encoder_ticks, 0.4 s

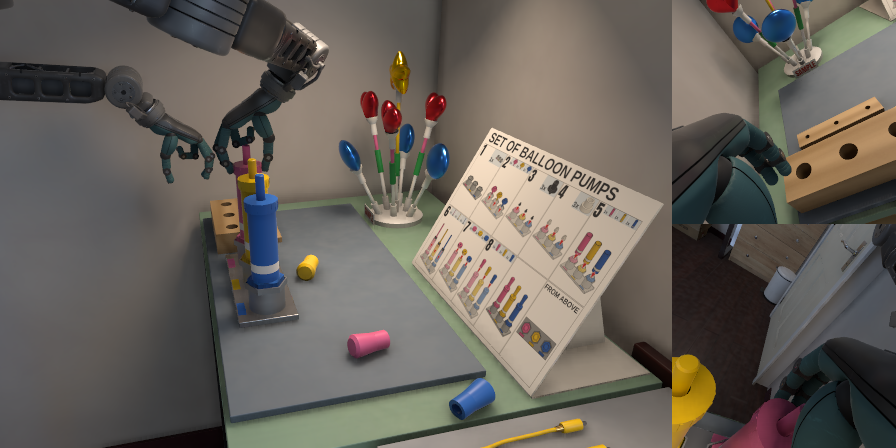R joints 64 -6 -91 54 103 -87 -108, 400 118 976, 0 0 -100, -97 25 0, 45, tips 15 17 124, 24 76 125, 6 77 125, -10 40 60. L joints -43 15 12 126 11 -48 13, 297 354 895, -1 -1 -100, -98 -18 1, 61, tips 15 -9 125, 23 -84 126, 6 -85 126, -10 -40 66. Torso joints 532. Base. Camera 281 -912 1285, 25 89 -38, 96 -27 -1
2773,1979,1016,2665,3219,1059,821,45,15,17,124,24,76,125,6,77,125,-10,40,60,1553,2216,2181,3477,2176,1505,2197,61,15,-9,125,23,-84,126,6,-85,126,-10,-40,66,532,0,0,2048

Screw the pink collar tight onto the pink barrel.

2738,2181,1025,2956,3121,1405,1367,30,16,36,120,23,66,123,6,66,123,-10,41,57,1554,2216,2180,3475,2175,1506,2197,61,15,-8,125,23,-85,126,6,-84,126,-10,-40,66,533,0,0,2048
